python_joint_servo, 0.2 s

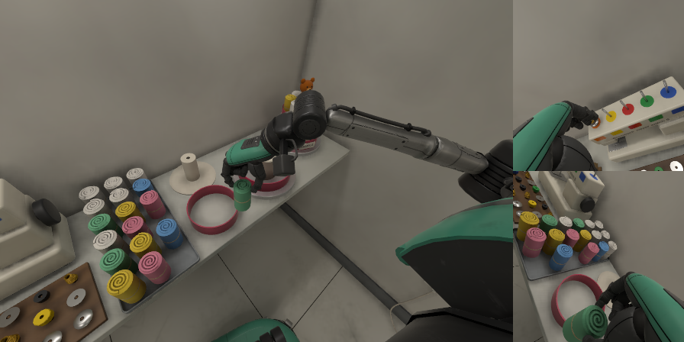R joints 57 70 -51 133 76 -62 8, 405 -138 166, 0 1 -100, 63 77 0, 24, tips 15 19 124, 15 73 126, 6 43 69, -10 41 62, -21 40 56. L joints 113 105 -71 133 79 -97 54, 353 417 339, 1 0 -100, -86 -51 -1, 96, tips 15 12 123, 21 -106 124, 4 -106 125, -13 -107 122, -28 -104 102. Torso joints 239. Base. Head -24 39. Camera 134 -35 512, 62 -32 -72, -40 -91 5
right.servo_j([0.996, 1.223, -0.885, 2.322, 1.333, -1.086, 0.139])
right.gripper.move(0.024)
right.move_thumb(0.015, 0.019, 0.124)
right.move_index(0.015, 0.073, 0.126)
right.move_middle(0.006, 0.043, 0.069)
right.move_ring(-0.010, 0.041, 0.062)
right.move_little(-0.021, 0.040, 0.056)
left.servo_j([1.979, 1.834, -1.238, 2.327, 1.380, -1.691, 0.940])
left.gripper.move(0.096)
left.move_thumb(0.015, 0.012, 0.123)
left.move_index(0.021, -0.106, 0.124)
left.move_middle(0.004, -0.106, 0.125)
left.move_ring(-0.013, -0.107, 0.122)
left.move_little(-0.028, -0.104, 0.102)
torso.move(0.239)
base.move(0.000, 0.000, 0.000)
head.move(-0.417, 0.681)

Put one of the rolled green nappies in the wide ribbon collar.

right.servo_j([0.987, 1.361, -0.820, 2.271, 1.486, -1.053, 0.024])
right.gripper.move(0.009)
right.move_thumb(0.015, 0.022, 0.123)
right.move_index(0.015, 0.070, 0.125)
right.move_middle(0.006, 0.043, 0.070)
right.move_ring(-0.010, 0.040, 0.062)
